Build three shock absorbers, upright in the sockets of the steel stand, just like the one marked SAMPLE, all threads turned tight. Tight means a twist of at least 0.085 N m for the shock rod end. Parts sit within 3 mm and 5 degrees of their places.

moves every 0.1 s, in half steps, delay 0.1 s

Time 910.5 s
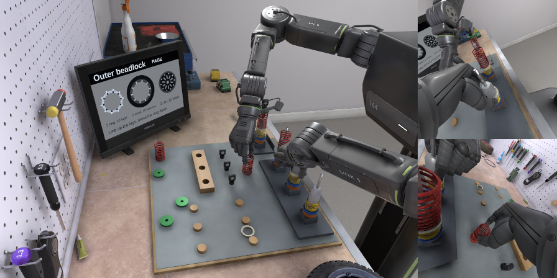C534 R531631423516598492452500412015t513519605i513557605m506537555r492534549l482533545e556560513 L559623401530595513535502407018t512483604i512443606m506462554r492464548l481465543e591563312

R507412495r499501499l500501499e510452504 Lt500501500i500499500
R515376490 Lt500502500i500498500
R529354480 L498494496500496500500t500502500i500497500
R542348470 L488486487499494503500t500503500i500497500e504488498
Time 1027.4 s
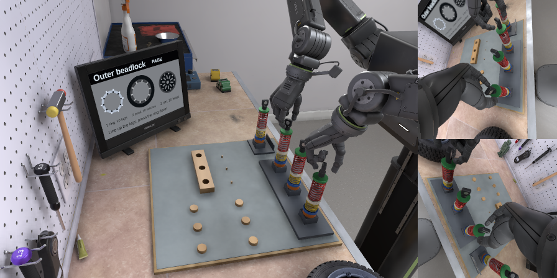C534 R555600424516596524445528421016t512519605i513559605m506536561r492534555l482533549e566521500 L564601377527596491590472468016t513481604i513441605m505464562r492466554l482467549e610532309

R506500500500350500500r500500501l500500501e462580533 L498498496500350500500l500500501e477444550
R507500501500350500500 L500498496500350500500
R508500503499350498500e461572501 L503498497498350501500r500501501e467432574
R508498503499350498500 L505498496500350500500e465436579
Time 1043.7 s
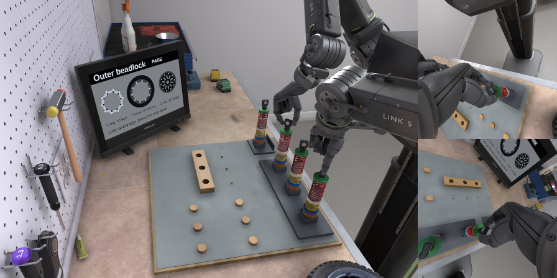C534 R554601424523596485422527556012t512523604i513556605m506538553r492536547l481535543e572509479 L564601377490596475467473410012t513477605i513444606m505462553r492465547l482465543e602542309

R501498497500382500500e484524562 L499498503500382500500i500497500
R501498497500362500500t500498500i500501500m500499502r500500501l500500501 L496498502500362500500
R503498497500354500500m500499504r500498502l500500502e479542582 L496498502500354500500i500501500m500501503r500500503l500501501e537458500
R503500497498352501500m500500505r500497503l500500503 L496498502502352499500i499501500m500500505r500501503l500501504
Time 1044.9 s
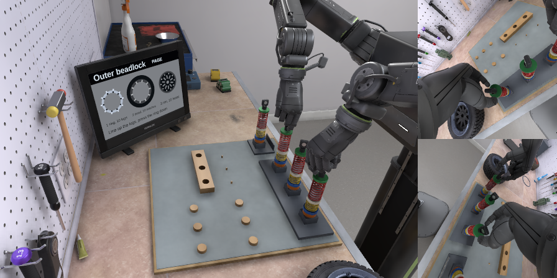C534 R555601424496596529513529405015t512520604i513559605m505537562r492533554l481534548e559536504 L564601377526596512589471536017t513481605i512441606m505463561r492466555l482467549e605523319

R508500503499358498500l501499501e466548469 L507498495498358501500m500500501e469446577
R505500502499396498500 L506498498498396501500e479462560
L504498498498442501500
R504498500500478500500
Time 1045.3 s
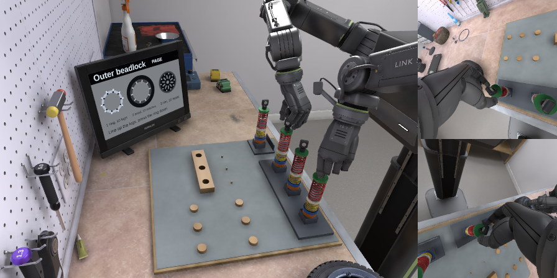C534 R555601424479596518574528439015t512520604i513560605m506537562r492533555l482533550e554542500 L563601377511596526540472587017t513481605i512441606m505463562r492466555l482468550e601515329

hold
hold
hold
R500500500t501504500i500495500 Lt500494500i500506500
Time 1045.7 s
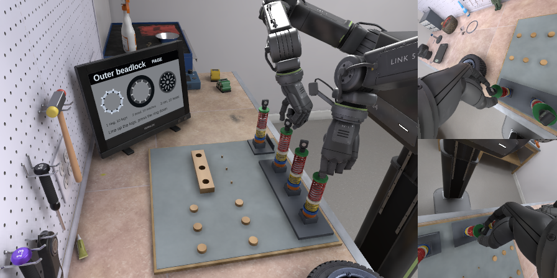C534 R555601424478596518576528441015t512520604i513560605m506537562r492533555l482533550e554542500 L564601377510596526538472588017t513481605i512441606m505463562r492466555l482468550e601515329

Ri500491500
Ri500496500 Lt500494500i500507500
R503500501500502500500t500503500i500497500 L503500501500502500500t500496500
Rt500505499i500495498 Lt500492498i501508498
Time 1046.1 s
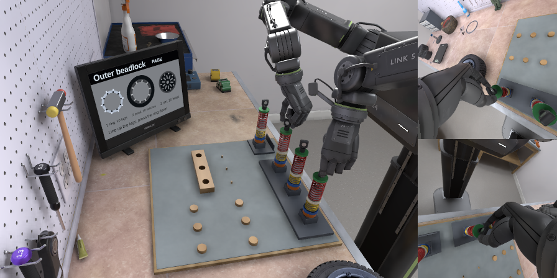C534 R555601424479596518576528441010t513523604i513555606m506537562r492533555l482533550e554542500 L564601377511596526538472588010t513476605i512445606m505463562r492466555l482468550e601515329

R501500502500506500500t501512497i502487496m500500497r500500498l500500498 L501500502500506500500t501486495i502514495m500500497r500500498l500500498
R500498500500524500500t502517494i503482493 L501500502500524500500t502482493i503518493l501500498
R500498500500550500500i503483494r500500497 L499498503500550500500r500500497
R499498498501588502500t502517494m500500497l501500498e521472524 L499498503500588500500t501481493i503519493m500500497l501499498e518520460
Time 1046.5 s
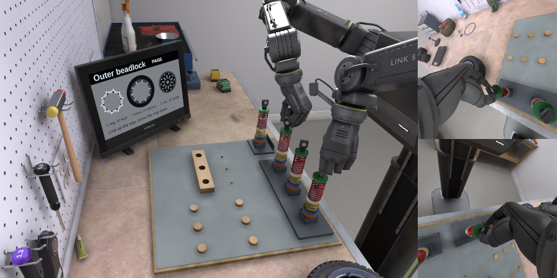C534 R555601424481596520569528433008t513525604i513553605m506537560r492533553l482533548e555542501 L563601377514596524548472583008t513475604i513447605m506463559r492466553l483468548e602516328

R497498499501618502500r500500498 L500498504501618502500r500500498
R497498499499638503500m500500497r500500498l501501498e537440522 L500498506501638502500m500500497r500500498l500500498
R497498499499646503500m500500497r500500498l500500498 L502498506501646502500e528570420
R498498501498648501500 L502498506501648502500t501481494m500500498r500500498l500500498
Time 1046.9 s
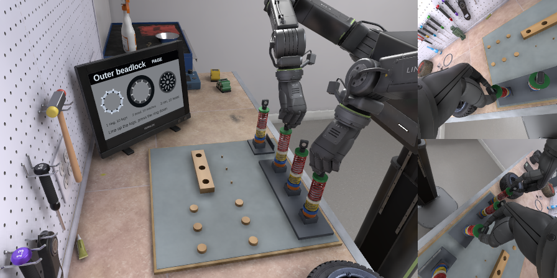C534 R554601424497596529508529405008t513525604i513553605m506537556r492533551l483534546e560534505 L563601377526596510590472532008t513475604i513447605m506463556r492466551l483467546e606522318

R496498502498648501500m500500498r500500498l500500498 L502498506501648502500
R497498503498648501500m500500498e538420461 L502498506501648502500m500500498r500500498l500499498
R498498505499650503500 L504498505501648502500
R499498507501650502500 L507498506501650502500
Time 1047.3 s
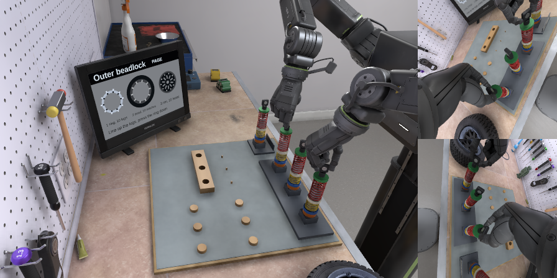C534 R554601424519596521435528430008t513525604i513553605m506537554r492533549l482534544e566521500 L563601377525596488585472455008t513475605i513447605m506463554r492466549l482466544e609533309

R499498507501650502500m500501499r500501499l500501499e529438423 L506498504501650502500m500499498r500499499l500499499e486546486
R500498506501650502500 L506498504501650502500
R500498506499650503500e525452412 L505500502501650502500
R503498507499650503500 L507500501501650502500e457522515
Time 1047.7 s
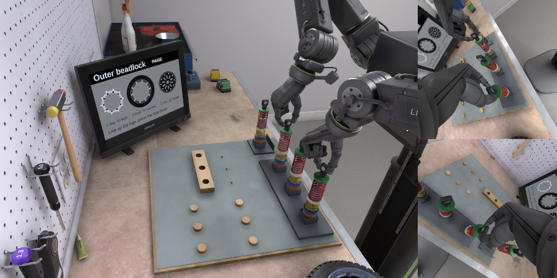C534 R554601424528596500404528502008t513525604i513553605m506538553r492534548l482534543e571511488 L564601377507596474523473407008t513475605i513447605m506462552r492466548l482465543e606541307

R503498507501644502500r499501499l500501500 L507498501501642502500r499499499l500499500
R504498505501604502500 L507498501501604502500
R503498503500558500500
L503498503500522500500
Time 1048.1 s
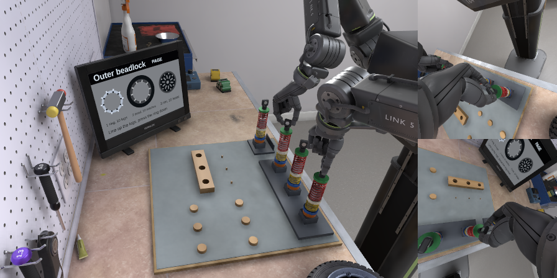C534 R554601424521596484424527560008t513525604i513553605m506538553r491535547l482535543e573508478 L564601377489596476463473411008t513475605i513447605m506462552r491465547l482465543e601543309

Rr500501500
R503498503500500500500
hold
Rt501508498i501491498 Lt500490497i502510497
Rt500499500i500499500r500499500 Lt500501500i500501500
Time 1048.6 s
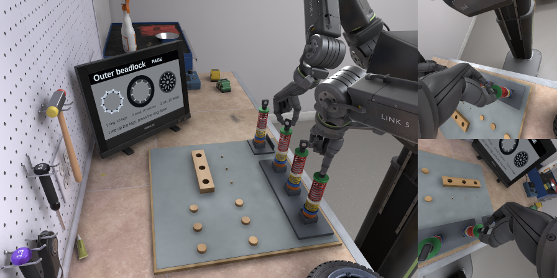C534 R554601424521596483426527561010t512524604i513554605m506538553r491535547l482535543e573508477 L564601377489596476460473412009t513476605i513446606m506462552r491465547l482465543e600543310

Ri500501500 Li500499500
R503498501500498500500t500499500i500501500 L503500501t500501500i500499500
R503500501500486500500t500499500i500502500 L501500502500486500500t500501500i500498500e504492500
R500500500500464500500t500498500i500502500 L501500502500464500500t500502500i500498500
R500500500500430500500t500498500e495510535 L499498503500430500500t500504500i500495500m500501504r500500502l500502502
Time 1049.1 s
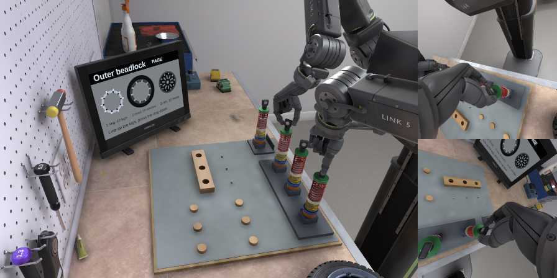C534 R554601424523596486419527553013t512522604i513557605m506538553r492535547l482535543e573508478 L564601377492596475470473408013t513478605i512443606m506462552r491465547l482465543e601542310

R501498497499396498500 L498498501500396500500i500497500m500502506r500501503l500501502
R501498497499370498500i500501500m500499502r500500501l500500501e484528571 L496498502500370500500t500502500m500501507r501502504l501502504e540472488
R503498497499358498500m500499503l500499502 L496498502500358500500m500500505r500501505l500501502
R503500497498352501500i500501500m500499504r500500502l500499503 L496498502502352499500m500500504
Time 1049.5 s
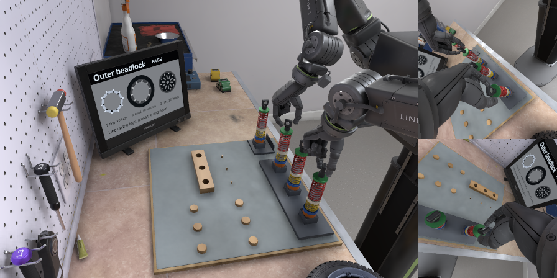C534 R555601424528596502404529498014t512521604i513558605m506537554r492535548l482535544e570512488 L564601377508596474527473408016t513481605i513441606m506464559r492466552l482467546e607539308

R504500498498352501500m500500505r500500504l501498504e474556580 L498498501502352499500l500500501
R504500498498352501500t501499500i500501500m500500505r500499503 L497498499502350499500r500500502e507468512
R506498498500352500500m499500505l500500502 L499498498502350499500l501500501
R506498498500350500500t500499500r500500502l500500501 L498498496502350499500m499499501l500500501
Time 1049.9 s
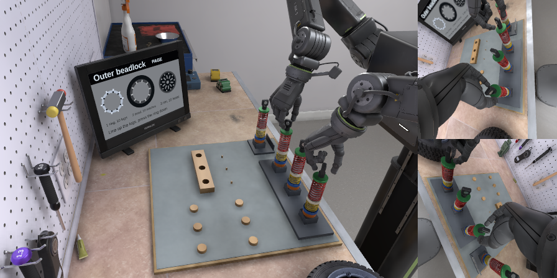C534 R555601424516596524445529421015t513520604i513559605m505537561r492534552l482534548e566521500 L564601377526596491590472468016t513481605i513441606m506464562r492466555l482467547e609533309

R506498500500350500500r500500502l500499502 L500498496500350500500r500500501l500500501e475450545
R507500501497350499500m500500501 L500498496500350500500l500500501e468440560
R508500503497350499500r500500502l500500501 L503498497500350500500l500500501e467432574
R508500503497350499500r500500502l500500501 L505498496500350500500l500500501
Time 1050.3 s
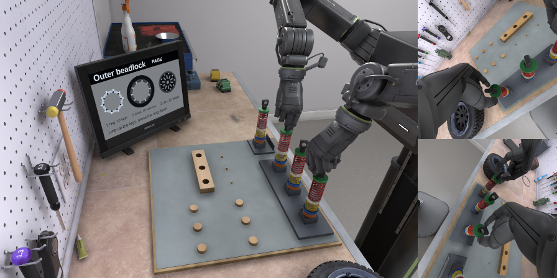C534 R555601424493596528522529407016t512520604i513559605m505536562r492534554l482533549e560534504 L563601377524596514584472546017t513481605i513440606m505463562r492466556l482467549e605524317

R506500504499350498500e463558472 L507498497500350500500e466442581
R505498502499374498500 L507498497497374499500l501500501e472454570
R504500500499420498500 L504498498498420501500e483470548
R504498500500462500500
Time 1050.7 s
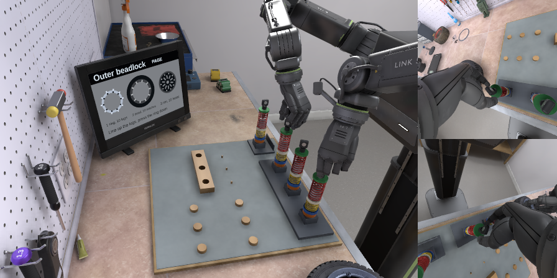C534 R555601424479596519573528437016t512520604i513559605m505537562r492534555l482533550e555542501 L563601377512596526542472586017t513481605i513440606m505463562r492466556l482467549e601516328

R504500500500488500500 L504500498500488500500
hold
hold
Rt500502500i499497500 L501498502500502500500t500496500i500504500
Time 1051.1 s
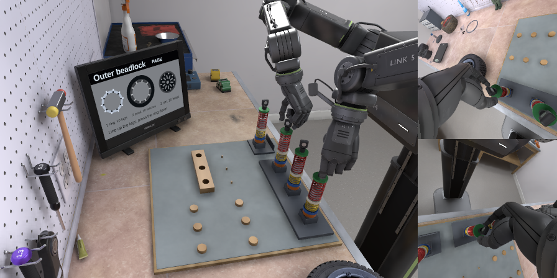C534 R555601424479596517576528441016t512520604i513559605m505537562r492534555l482533550e554542500 L564601377510596526537472588017t513481605i513440606m505463562r492466556l482467550e601516329

Rt500504500i500495500 Lt500494500i500507500
R500498500500502500500i500495500 L501498502
Rt500504500i500494500 L503500501500502500500t499495500i500507500
Ri500499500 Lt500496499i501506499
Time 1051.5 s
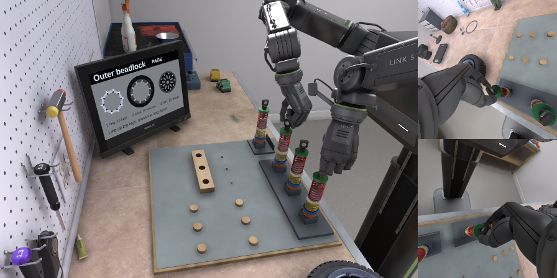C534 R555601424479596518576528441011t513523604i513555606m505537562r492534555l482533550e554542500 L563601377511596526538472588010t513477605i512445606m505463562r492466556l482467550e601516329

R503498501501506502500i500495499 L503500501500506500500t501489497i502512496m500500498r500500498l500500499
R503500501501524502500t501509497i502489496m500500498r500500498l501500498 L501500502500524500500t502483494i503517493m500500497l500500498
R502500499501550502500t502515495i503483494m500500497 L501498502500550500500t502482494r500500497
R499500498500588500500t502517494i503482493r500500497e520472522 L499498503500588500500t501482494i503517494m500500497l501500498e518520460
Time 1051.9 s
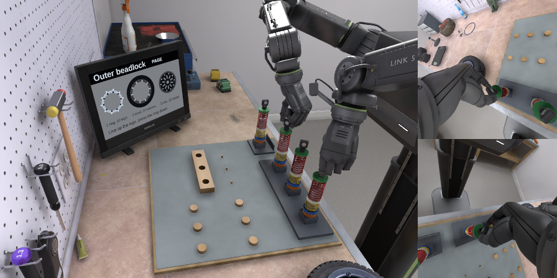C534 R555601424480596520568528433009t512524604i513553605m505537561r492534554l482533549e555542501 L563601377514596524548472583008t514476605i513447605m505463560r492466554l482467548e601517328

R497498499498618501500t502518494i502483494m500500497l501500498 L500498504501618502500t501482494r500500498l501500498
R497498499499638503500r500500498e537440522 L500498504501638502500m500500497r500500498
R497498499499646503500m500500497r500500498l501500498 L500498506501646502500i502518493r500500498l500500498e529566423
R498498501498648501500r500500498l500500498 L502498506501648502500
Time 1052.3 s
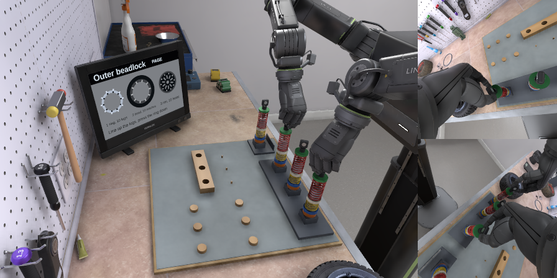C534 R555601424497596529508529405008t512524604i513553605m505537558r492534552l483533547e560533504 L563601377526596510590472532008t514475605i513447606m505463557r492467551l483467546e606523318

R496498502498648501500 L502498506501648502500m500500498r500500498l500500498
R497498503498650501500m500500498r500500498l500500498e540418460 L502498506501648502500
R498498505500650500500 L504498505501648502500
R499498507500650500500e536424429 L504498505501650502500m500500498r500499498l500499499
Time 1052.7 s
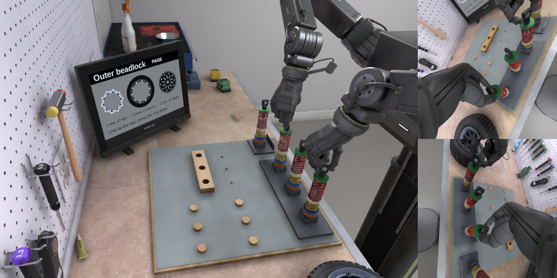C534 R554601424519596521435529430008t512524604i513553605m505537555r492533549l482533545e567520500 L563601377525596487585472455008t514475605i513447605m505463555r492467550l482467544e609534309

R499498507501650502500t502517495m500500498r500501499l500501499 L506498504502650504500
R499498507501650502500 L506500504502650504500
R500498506501650502500e525454412 L508500503501650502500e465534505
R503498507501650502500 L507500501501650502500e457520517
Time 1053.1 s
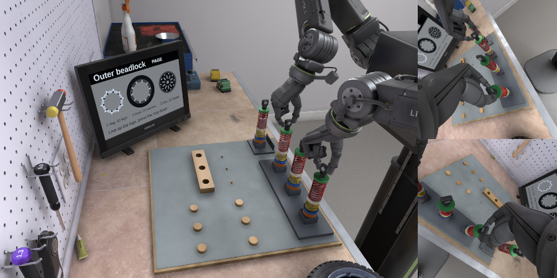C534 R554601424528596500404528502008t512524604i513553605m505537553r492534548l482534544e571511487 L564601377507596474523473407008t514475605i513447605m505463554r492466548l482466543e606541307

R505498507501642502500m500501499r499501499l500501499e512478424 L507498501501642502500
R504498505501604502500e502494452 L507498501501604502500
R503498503501558502500 L505498502500558500500
hold
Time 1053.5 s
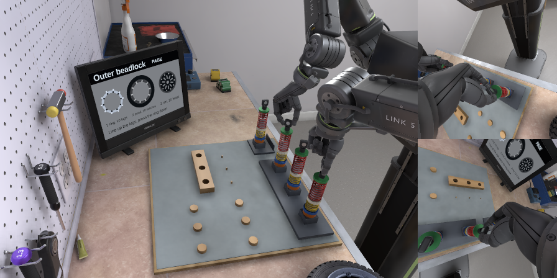C534 R554601424522596484425527560009t512524604i513553605m505538553r491535548l482535543e573508478 L564601377489596476463473411008t514475605i513447605m505463554r492466548l482466543e601543310

Rr500501499
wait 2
Rt501509498i501491498 Lt500491497i502509497
Rt500499500i500499500r500499500 Lt500501500i500501500
R501498502500498500500i500501500 Li500499500
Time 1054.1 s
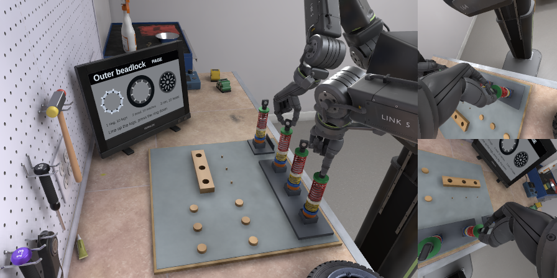C534 R554601424521596483426527561011t512523604i513554606m505538552r491535547l482535543e573508477 L564601377489596476460473412010t514477605i513446606m505463554r492466548l482466543e600543310

R501498502500494500500t500499500i500501500 L501498502500496500500t500501500i500499500
R501498502500474500500t500499500i500502500 L501498502500476500500t500501500i500498500
R502500499500450500500t500498500i500502500 L499498503500450500500t500502500i500498500
R502500499499412498500t500496500i500503500 L499500503500412500500t500504500i500496500e530484488
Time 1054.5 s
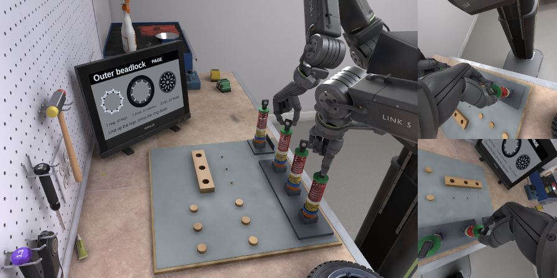C534 R554601424523596486419527553013t512522604i513556606m505538552r491535547l482535543e573508479 L564601377492596475470473408013t514478605i513444606m505463554r492466548l482466543e601543309

R501500497497382499500t500497500 L499500503500382500500t500503500i500497500
R501498497497362499500t500499500m500499503r500500501l500499502e480534579 L496498502500362500500
R503498497498354501500m500499506r500499505l500499503 L496498502500354500500
R503498497500352500500t501500500i500501500m500499507r500499504l500499505 L496498502502352499500e529452508
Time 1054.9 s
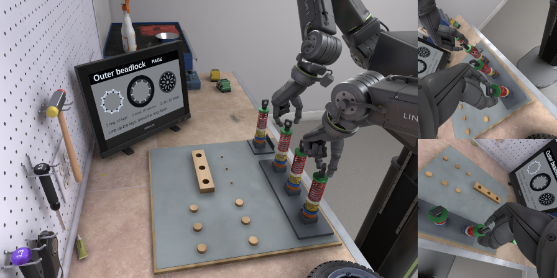C534 R555601424527596507407528478016t512519604i513559606m505537556r492534550l482534545e570513490 L563601377513596476546472415017t513481605i513441606m505463554r492466548l482466543e608538307

R505500496500352500500m500499504 L497498499502350499500m500501504r500500502l500501502e516464508
R504500498500352500500m500499503r500501503 L499498498502350499500t499500500m500500505r500501505l500501504
R506498500498352501500m500500502 L498498496502350499500m500500505l500501504
R506498500498350501500m500500502r500501503l500500501e465578542 L498498496500350500500m500500502
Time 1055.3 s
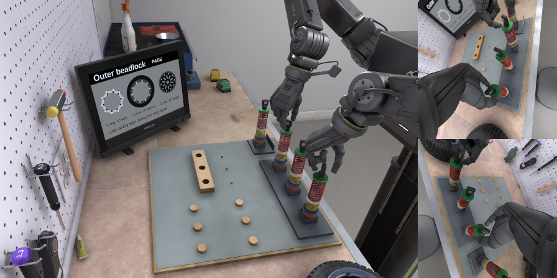C534 R555601424516596524446529421016t513519604i513559606m505536560r492535553l482533548e565524501 L564601377527596491590472468017t513481605i513440606m505463558r492467552l482467547e609532310

R507500501497350499500r500500502 L500498496500350500500m500500502r500500502
R507500501499350498500m500501501l501500501 L503498497500350500500m500500502l500500501e466438566
R507500501499350498500m500501501 L505498496500350500500r500500502l500500501
R508500503499350498500r500499501e463560478 L505498496500350500500m500500502l500500501e466436581
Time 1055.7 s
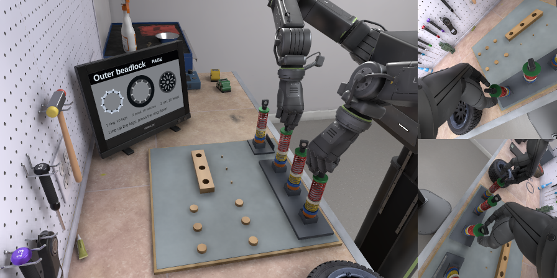C534 R555601424493596528522529407016t513519604i513559606m505536562r492535555l482533549e559536504 L564601377525596515584471546017t513481605i513440606m505464560r492467554l482467548e605523318

R508500503497358499500l500500501 L505498496498358501500m500500502l500500501e472438585
R505498502497396499500 L506498498498396501500l501500502
L504498498498442501500
R503498501500478500500
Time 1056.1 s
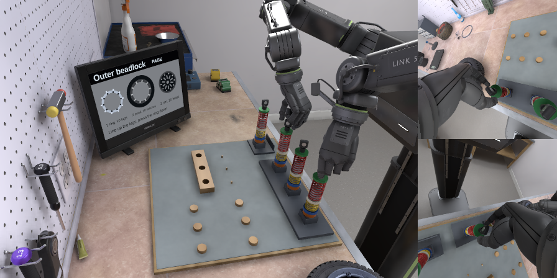C534 R555601424479596518575528440016t513519604i513559606m505537562r492534556l482533550e554542501 L563601377511596526539472588017t513481605i513440606m505464562r492467555l482467550e601515329

hold
hold
hold
R502500499t500505500i500493500 Lt500494500i500506500
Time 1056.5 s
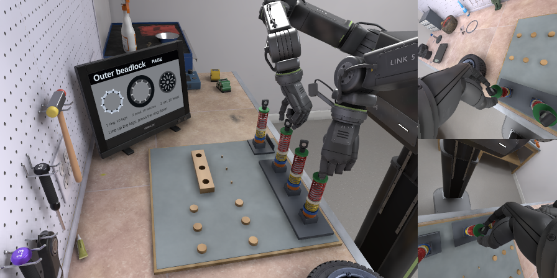C534 R555601424478596518576528441016t513519604i513559606m505537562r492534556l482533550e554543500 L563601377510596526538472588016t513481605i513440606m505464562r492467555l482467550e601515329

L502498504
Rt500505500i501493500 Li500507500
R502500499500502500500t499502500i500497499 L503498501500502500500t500495500
R503498501t500506498i501491497r500500499 Lt500494498i501509497r500499500l500500499
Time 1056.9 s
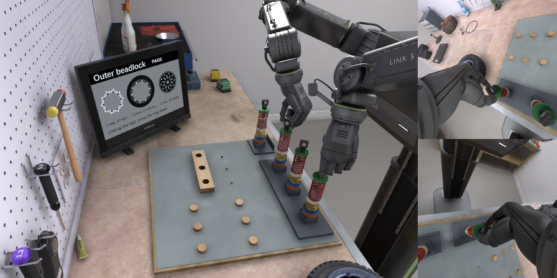C534 R555601424479596518575528441011t513522605i513554606m505537562r492534556l482533550e554543500 L563601377511596526538472588010t513476605i512445606m505464562r492467555l482467550e601515330

R503500501500506500500t501513496i502485495m500500497r500500497l500500498 L503500501500506500500t501487496i502515495m500500498r500499498l500500498
R502498499500524500500t502518494i503481493l501500498 L501500502500524500500t502482493i504520492m500500497r500500497e504502494
R502498499501550502500 L501498502500550500500i503518493l500500498
R499498498501588502500t502518494m500500497r500500498l501500498e520470522 L499498503500588500500t502481494i503518493m500500497r500500498l501500498
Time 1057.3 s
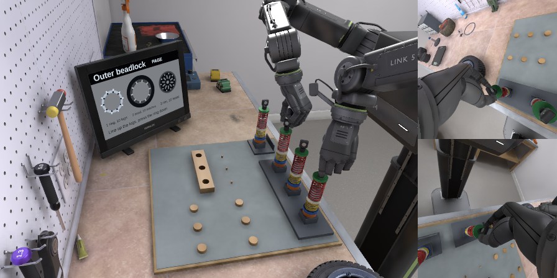C534 R555601424481596520568528433009t513524604i513552605m506537559r492534553l482533548e555542501 L563601377514596525548472583008t513475604i514447605m505464559r492466553l482467548e602516329

R497498499501618502500r500500498 L500498504500618500500m500500497r500500498
R497498499499638503500m500500497r500500498l500500498e536442524 L500498506501638502500r500500498l500500498
R497498499499646503500 L500498506501646502500e528570420
R498498501498648501500m500500498r500500498l500500498 L502498506501648502500m500500497r500500498l500500498
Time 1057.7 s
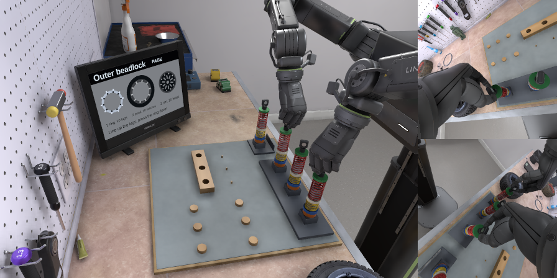C534 R555601424497596529508529405009t513524604i513552605m506537556r492533551l482533546e560534504 L563601377526596510590472532008t513475605i513447605m505463557r492467551l482467546e606522318

R496498502498648501500e540418477 L502498506501648502500
R497498503498648501500m500500498r500500498l500501498 L504498505501648502500
R498498505498650501500 L504498505501650502500m500499498r499499498l500499499
R499498507501650502500e533428433 L506498504501650502500e498550475
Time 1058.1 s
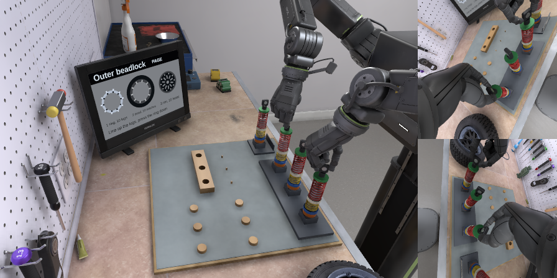C534 R555601424521596519428528437009t513524604i513552605m506537554r492533549l482534544e566521500 L564601377523596485579472446008t513475605i513447605m505463553r492466549l482466544e609533309

R499498507501650502500m500501498r500501499l500501499 L506500504501650502500
R500498506501650502500e527442413 L506500504501650502500
R500498506501650502500 L508498503501650502500r500499499l500499499
R503498507499650503500e523462413 L507498501501650502500e457524515
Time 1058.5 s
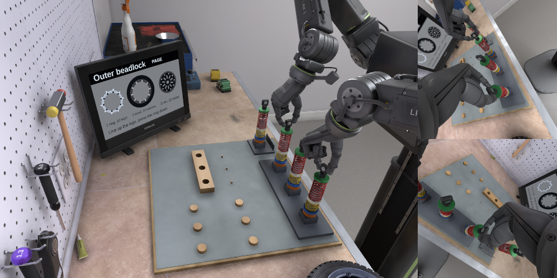C534 R554601424528596500404528502009t513524604i513552605m506538552r492534548l482535543e571511487 L564601377507596473523472407008t513475605i513447605m505462553r491466548l482466544e606540307

R503498507501642502500r499501499e520472421 L507498501501642502500
R505498507501604502500 L505498502501604502500
hold
R503498503500522500500 L503498503500522500500
